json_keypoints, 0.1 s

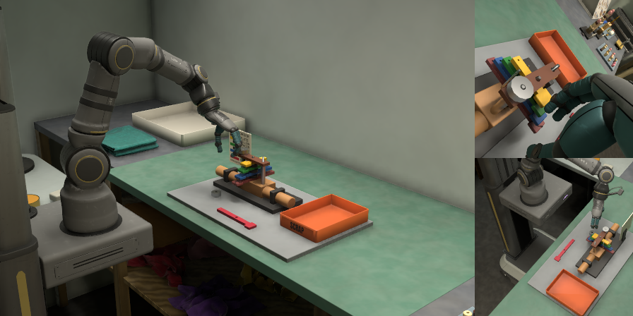R 461 -28 144, 0 1 -100, 21 -98 -1, 38, tips 13 14 105, 20 64 105, 6 65 105. Base. Camera -522 -1301 711, 59 73 -34, 78 -63 -1
{"arm": {"points": [461.0, -28.9, 264.1, 455.2, 0.3, 144.3, 467.3, -56.6, 143.9], "thumb": [12.8, 13.8, 104.6], "index": [20.2, 64.4, 105.3], "middle": [5.6, 64.8, 105.0]}, "base": [0.0, 0.0, 0.000]}

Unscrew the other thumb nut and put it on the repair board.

{"arm": {"points": [495.5, -34.6, 286.9, 496.9, -5.7, 166.8, 493.4, -63.7, 166.9], "thumb": [13.0, 14.3, 103.8], "index": [20.2, 64.8, 105.1], "middle": [5.6, 64.9, 105.0]}, "base": [-0.1, -0.1, 0.000]}
